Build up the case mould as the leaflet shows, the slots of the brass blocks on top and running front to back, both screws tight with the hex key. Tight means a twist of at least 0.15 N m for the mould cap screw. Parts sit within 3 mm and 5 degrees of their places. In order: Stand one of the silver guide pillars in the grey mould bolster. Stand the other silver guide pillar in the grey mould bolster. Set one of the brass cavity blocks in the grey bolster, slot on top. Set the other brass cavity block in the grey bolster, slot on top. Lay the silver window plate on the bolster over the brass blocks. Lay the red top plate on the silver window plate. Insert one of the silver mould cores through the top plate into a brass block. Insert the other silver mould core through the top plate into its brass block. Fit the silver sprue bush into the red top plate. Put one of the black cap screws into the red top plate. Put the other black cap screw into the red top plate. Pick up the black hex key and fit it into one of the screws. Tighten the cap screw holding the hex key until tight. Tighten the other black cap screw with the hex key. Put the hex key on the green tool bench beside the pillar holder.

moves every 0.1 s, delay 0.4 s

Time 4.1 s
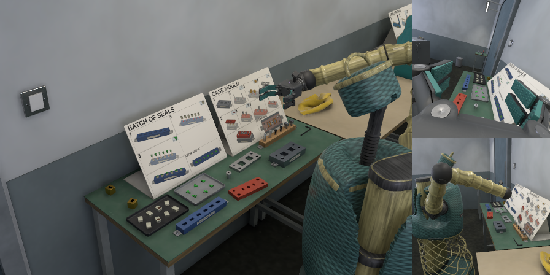C530 R571689646428507431431505573112e718640652

hold
B497500495
B491500482
B482501465
B474501450
R503498498 B469502441
B467502435
B467502436
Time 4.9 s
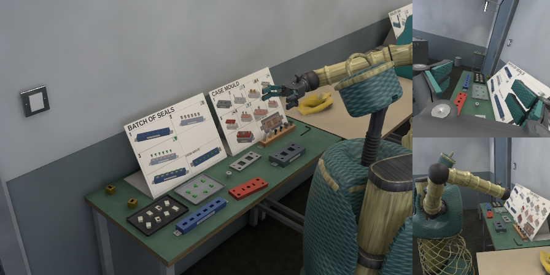C530 R576690646425507434434506575112e722640648

R499501500 B469502442
B474501453
B482501468
R497501502 B491500483
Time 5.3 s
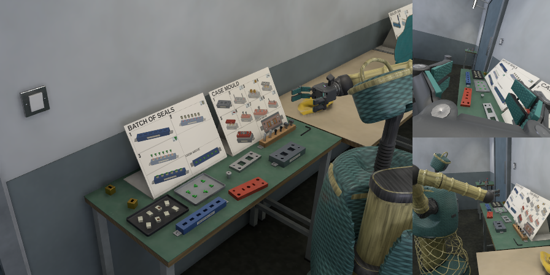C530 R604689641414507449449505586112e746640619

R497501502
hold
hold
hold
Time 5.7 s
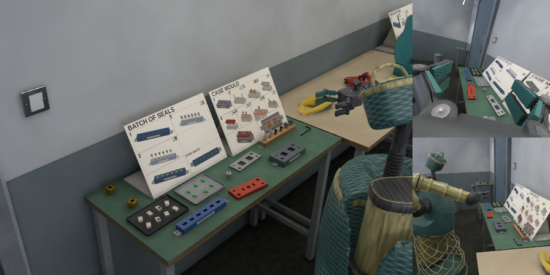C530 R622689634409507460460505592112e762640591

hold
hold
hold
hold
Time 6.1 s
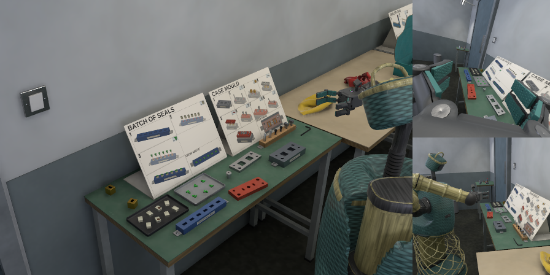C530 R622689634409507460460505592112e762640589

R499500500
R496502502500501499500
R493504504500503499500e498502504
R489506507500504498500e498504506
R486508510500505497500e496504508
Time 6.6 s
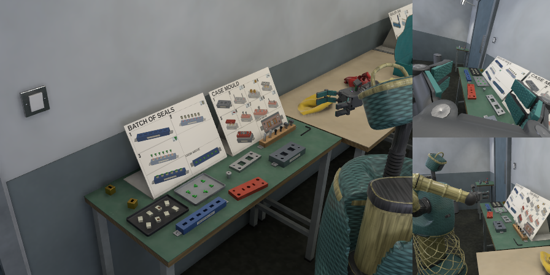C530 R622689635409507460460505592112e762640589

R482510512501507497500e494504509
R479513514501508496500e493505511
R477515516500509496500e492507513
R475516518500511495500e491508514
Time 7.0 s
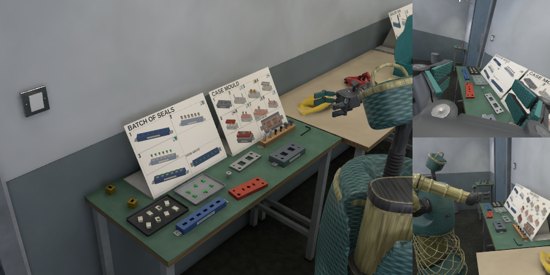C530 R619691636407509463464506593112e761641591

R473518520500512494500e490508515
R473518521501513494500e489510517
R473520522501514494500e489512518
R474521522500515494500e489513518
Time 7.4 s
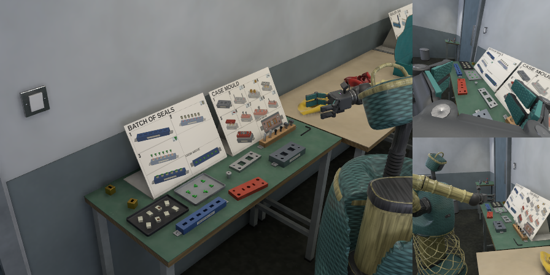C530 R610697643405514473474507596112e758643596

R475521522500515494500e488515519
R476521522500516494500e487516519
R478521522500516494500e487517519
R480520520500516493500e487518519
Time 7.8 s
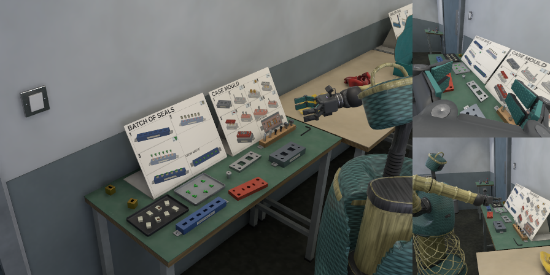C530 R598705652403523491493508599112e753648604

R482519519500516493500e487519519
R485519518500516494500
R488519516499515494500
R490517514499515494500
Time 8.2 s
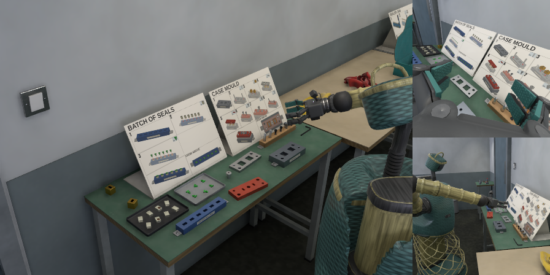C530 R588714661406531512515508598112e747654612

R492514512499514494500e488520516
R494513510499513495500e490522515
R497513509500512495500e490519513
R497511506500511496500e489516511
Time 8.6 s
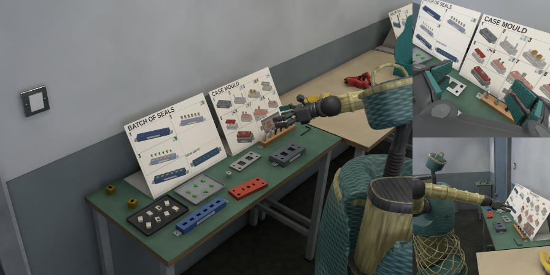C530 R581722669414540532538506592112e741661620

R497509505499510496500e490514510
R499508504499509496500e491513509
R500506503500507497500e493511507
R500505502500505498500e495509505
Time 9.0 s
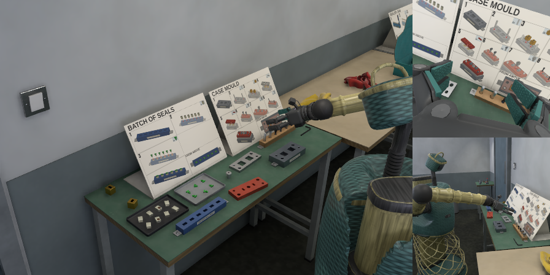C530 R579728674426547547555503583112e736669626

R500504501500504498500e496507504
R500502501500503499500
hold
hold
